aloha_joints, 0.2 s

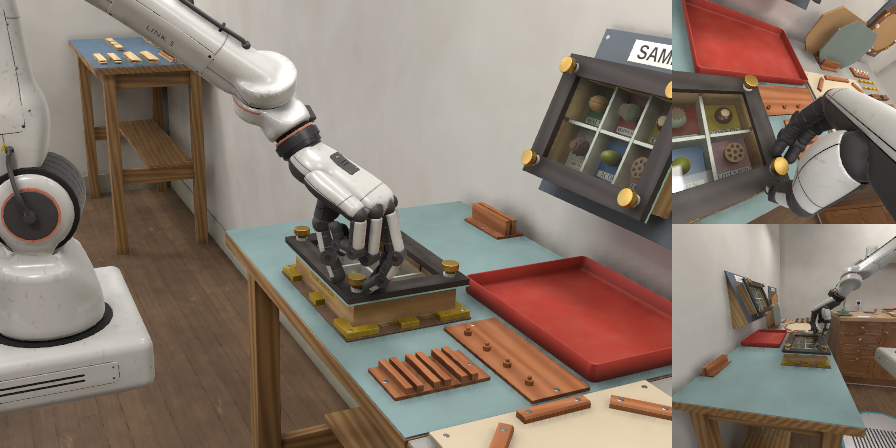R joints 12 -14 139 -51 34 56, 469 -142 92, -2 -1 -100, 71 -70 -1, 31, tips 21 41 176, 34 93 178, 9 93 178, -14 58 94, -30 55 85. Torso joints 469. Base. Camera 13 -1145 555, 37 87 -33, 92 -39 1
[0.204, -0.242, 2.434, -0.893, 0.601, 0.984, 0.23, 0.021, 0.041, 0.176, 0.034, 0.093, 0.178, 0.009, 0.093, 0.178, -0.014, 0.058, 0.094, -0.030, 0.055, 0.085, 0.469, 0.000, 0.000, 0.000]

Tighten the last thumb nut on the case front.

[0.243, -0.260, 2.450, -0.806, 0.523, 0.865, 0.23, 0.021, 0.041, 0.176, 0.034, 0.093, 0.178, 0.009, 0.093, 0.178, -0.014, 0.058, 0.093, -0.030, 0.055, 0.085, 0.469, 0.000, 0.000, 0.000]
